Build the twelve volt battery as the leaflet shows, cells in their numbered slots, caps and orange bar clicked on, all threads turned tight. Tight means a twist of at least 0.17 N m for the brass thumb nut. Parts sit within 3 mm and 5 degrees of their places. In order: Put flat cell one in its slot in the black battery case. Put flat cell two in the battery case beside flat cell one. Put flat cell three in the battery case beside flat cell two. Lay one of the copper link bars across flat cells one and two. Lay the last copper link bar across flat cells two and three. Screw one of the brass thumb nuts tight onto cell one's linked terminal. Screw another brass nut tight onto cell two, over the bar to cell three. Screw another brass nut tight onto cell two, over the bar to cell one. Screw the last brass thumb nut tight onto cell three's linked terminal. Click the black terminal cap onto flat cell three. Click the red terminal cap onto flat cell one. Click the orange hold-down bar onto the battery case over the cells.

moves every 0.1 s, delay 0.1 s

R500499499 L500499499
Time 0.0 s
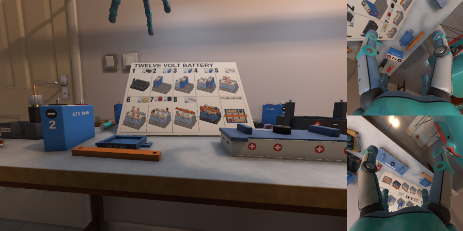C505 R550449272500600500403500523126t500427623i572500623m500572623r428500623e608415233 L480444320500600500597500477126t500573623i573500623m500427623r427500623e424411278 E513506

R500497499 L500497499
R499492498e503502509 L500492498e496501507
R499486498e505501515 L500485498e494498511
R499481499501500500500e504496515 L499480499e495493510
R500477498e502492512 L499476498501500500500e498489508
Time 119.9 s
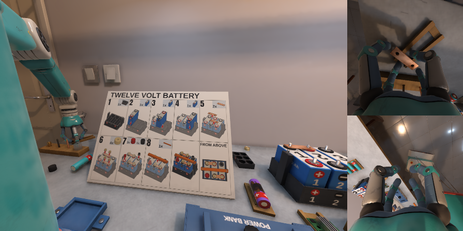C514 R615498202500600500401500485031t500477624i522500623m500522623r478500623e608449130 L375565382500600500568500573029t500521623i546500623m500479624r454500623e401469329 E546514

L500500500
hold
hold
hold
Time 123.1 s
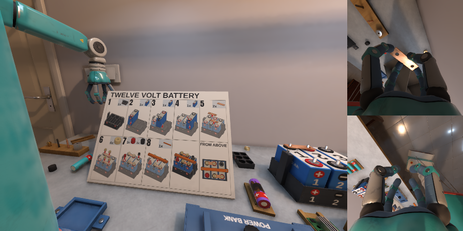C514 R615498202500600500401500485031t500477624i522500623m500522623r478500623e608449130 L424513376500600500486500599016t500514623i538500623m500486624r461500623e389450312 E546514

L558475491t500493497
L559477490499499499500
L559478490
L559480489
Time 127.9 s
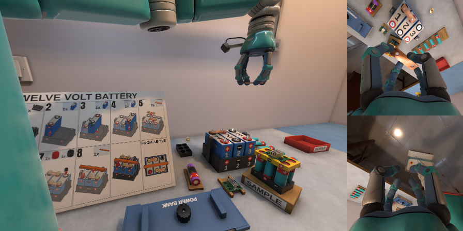C514 R615498201500600500401500485031t500477624i522500623m500522623r478500623e607449129 L561494337500600500477500597016t500514624i538500623m500486623r461500623e490452327 E546514

L498498500i490501498m499510495r511501498
Li490501498m499510495r511501498
R499499500 Li490501498m499510495r511501498
Li490501498m499510495r511501498
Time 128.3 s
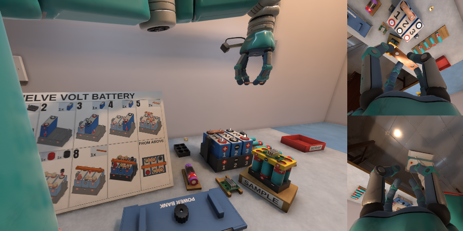C514 R615498202500600500401500485031t500477624i522500623m500522623r478500623e608449129 L561494337500600500477500597016t500514624i538500623m500486623r461500623e490452327 E546514

Li490501498m499510496r511501498
Li490501498m499510496r511501498
R499498499 Li490501498m499510496r511501498
Li490501498m499511495r511501498
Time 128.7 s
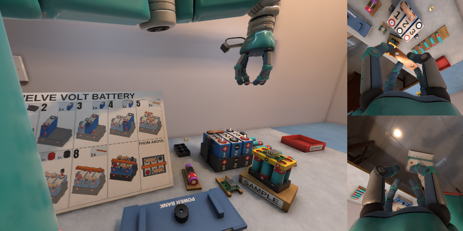C514 R615498202500600500401500485031t500477624i522500623m500522623r478500623e608449130 L561494337500600500477500597016t500514624i538500623m500485624r461500623e490452327 E546514

L499499499i490501498m499511495r511501498 B500500500
L497504499i490501498m499510495r511501498
R500500500 L495511500i490501498m499510495r511501498
L493522499i490501498m499510495r511501498
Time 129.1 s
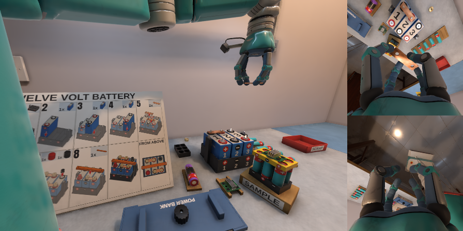C514 R615498202500600500401500485031t500477624i522500623m500522623r478500623e607448129 L561495337500600500477500597016t500514624i538500623m500486624r461500623e489452328 E546514

R498498497 L493533497i490501498m499510495r511501498
L497546499i490501498m499510495r511501498
L499551500500499500500i490501498m499510495r511501498
L500548499i490501498m499510495r511501498
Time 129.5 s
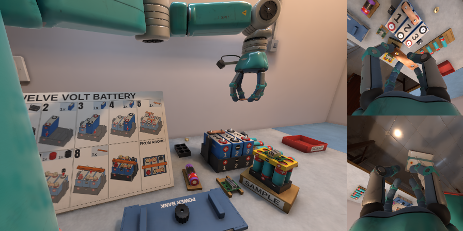C514 R615498202500600500401500485031t500477624i522500623m500522623r478500623e607449129 L559510337500600500477500597016t500514624i538500623m500486624r461500623e486459332 E546514

L499540498i490501498m499510496r511501498
L499528499i490501498m499510496r511501498
L499517499i490501498m499510496r511501498
L499507500i490501498m499510495r511501498
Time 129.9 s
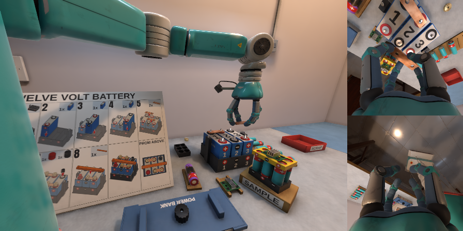C514 R615498201500600500401500485031t500477624i522500623m500522623r478500623e607449129 L559528337500600500476500597016t500514624i538500623m500485624r461500623e486468333 E546514

R499499500 L498501500500499500500i490501498m499510495r511501498
R499499501 Li490501498m498510495r511501498
Li490501498m498510495r511501498
L499499499i490501498m498510495r511501498
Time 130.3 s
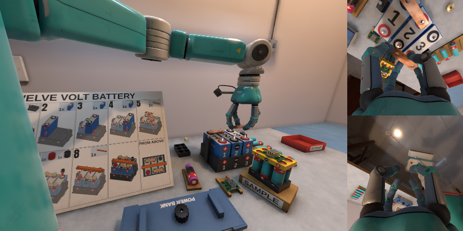C514 R615498202500600500401500485031t500477624i522500623m500522623r478500623e608449130 L559530337500600500475500597016t500514624i538500623m500486624r461500623e486469333 E546514

L499506499i490501498m498510495r511501498
L498513500i490501498m498510495r511501498
L498517500i490501498m498510496r511501498
L499516500i490501498m498510496r511501498
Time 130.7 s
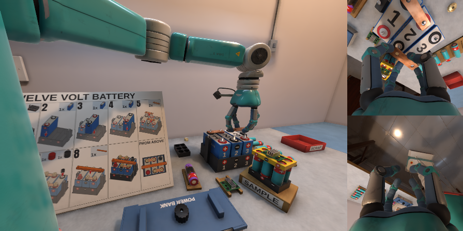C514 R615498202500600500401500485031t500477624i522500623m500522623r478500623e608449130 L558533337500600500475500597016t500514624i538500623m500486624r461500623e486470333 E546514

L499514499i490501498m498510496r511501498
L499510499i490501498m498510495r511501498
L499505499i490501498m498510495r511501498
Li490501498m498510495r511501498
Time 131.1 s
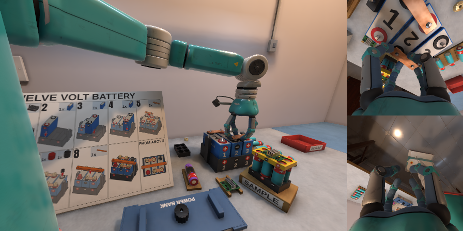C514 R615498202500600500401500485031t500477624i522500623m500522623r478500623e608449130 L558539337500600500475500597016t500514624i538500623m500485624r461500623e486474333 E546514

Li490501498m498510495r511501498
Li490501498m498510495r511501498
Lt500503500i505500501m500498500r495500501
hold
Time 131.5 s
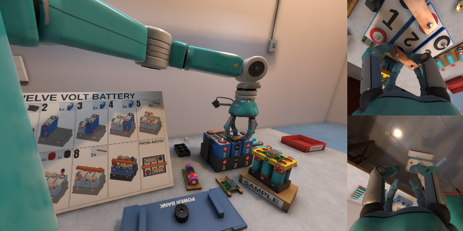C514 R615498202500600500401500485031t500477624i522500623m500522623r478500623e608449130 L558540337500600500475500597016t500514624i538500623m500486624r461500623e486474333 E546514

Lm500498500
L500499500t500503499i505500500m500498500r495500500
Li505500500r495500500
Lt500503499i505500500m500498500r495500500
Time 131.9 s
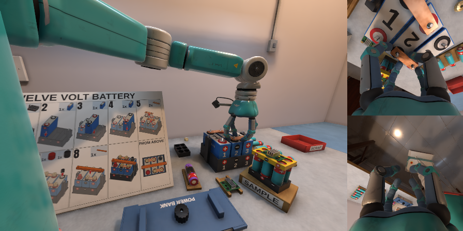C514 R615498202500600500401500485031t500477624i522500623m500522623r478500623e608449130 L558540337500600500475500597021t500518623i543500624m500483624r456500624e486474333 E546514

Lt500504500i505500500m500498500r495500500
Lt500504501m500498500
Lt500505501i505500500m500498500r497500500
Li504500500m500498500r497500500
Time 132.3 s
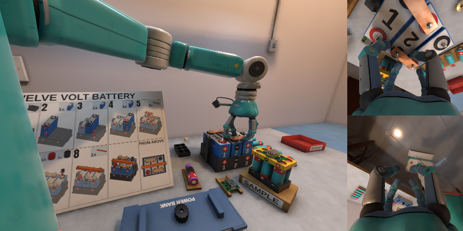C514 R615498202500600500401500485031t500477624i522500623m500522623r478500623e608449130 L558540337500600500475500597028t500522623i548500624m500481624r451500624e486474333 E546514

Lm500498500
Lm500498500
Lm500497500r500500499
L499498499t500497499i497500499m500499499r502500499
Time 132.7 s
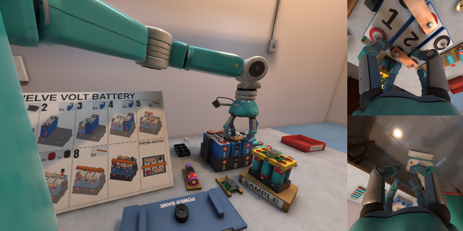C514 R615498202500600500401500485031t500477624i522500623m500522623r478500623e608449130 L558540337500600500475500597033t500526624i549500624m500479624r448500624e486474333 E546514

L499492499i490500499r511500499
L498482501t500497500i489500499r512500500
L494469506i488500500r512500500
L487459512i488500500r512500500
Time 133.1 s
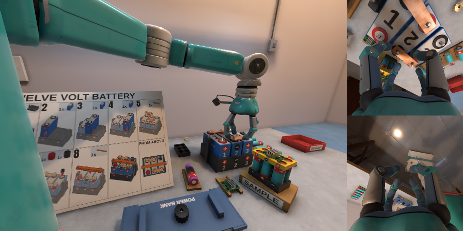C514 R615498202500600500401500485031t500477624i522500623m500522623r478500623e608449130 L558537337500600500475500597031t500523623i541500623m500478623r456500623e486472333 E546514

L476457522500499500500i488500500r512500500
L466460530500498500500i488500500r512500500
L459463533500494500500i495500500r512500500
L456465533500490500500i495500500r505500500
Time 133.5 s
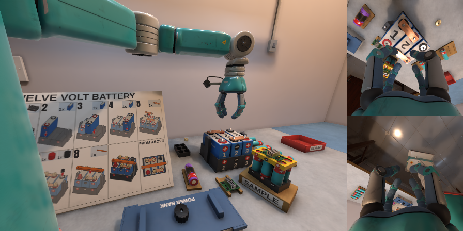C514 R615498202500600500401500485031t500477624i522500623m500522623r478500623e608449130 L549520346500600500474500597031t500522623i528500623m500478623r470500623e476464337 E546514

L452468531500486500500i496500500r505500500
L450471529500484500500i497500500
L446478526500483500500
L443487523500483500500
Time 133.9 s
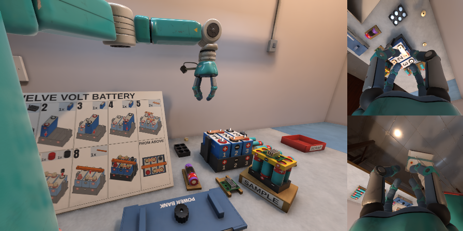C514 R615498202500600500401500485031t500477624i522500623m500522623r478500623e608449130 L529507360501600500456500590031t500522623i523500623m500478623r477500623e458457341 E546514

L441501518500483501500
L439512513499483501500
L440521508499483500500
L442525504500484500500
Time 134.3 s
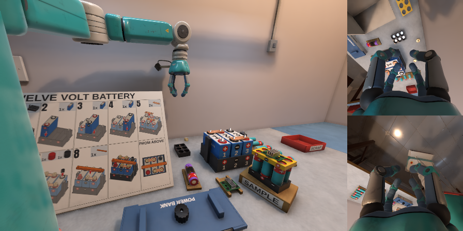C514 R615498202500600500401500485031t500477624i522500623m500522623r478500623e608449130 L504507368500600500435500576031t500522623i523500623m500478623r478500623e436456341 E546514

L442528499500485500500
L443529495500487500500
L444531491500491500500
L446531487500495500500
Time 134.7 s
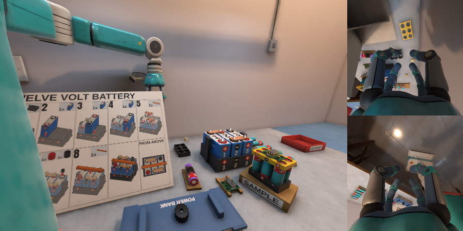C514 R615498202500600500401500485031t500477624i522500623m500522623r478500623e608449130 L479519369501600500420500559031t500522623i523500623m500478623r478500623e415457335 E546514

L448531483500497500500
L448532480500497500500
L449533480500497500500
L450532480500497500500
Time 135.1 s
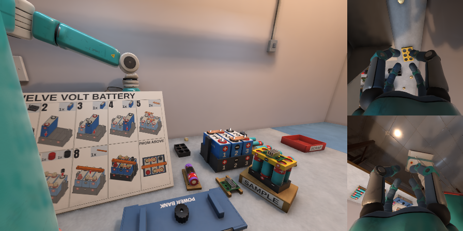C514 R615498202500600500401500485031t500477624i522500623m500522623r478500623e608449130 L456533362501600500416500554031t500522623i523500623m500478623r478500623e399455324 E546514

L453529481500497501500
L459525483
L470518488499499500500e491498489
L481511493499499500500
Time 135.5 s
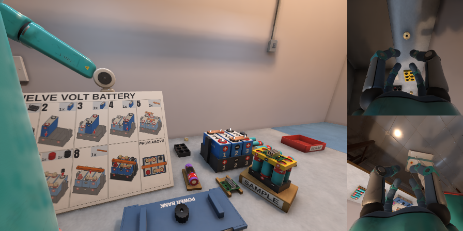C514 R615498202500600500401500485031t500477624i522500623m500522623r478500623e608449130 L437546354500600500414500551031t500522623i523500623m500478623r478500623e391451315 E546514

L491505497500499500500
L497501499
hold
hold
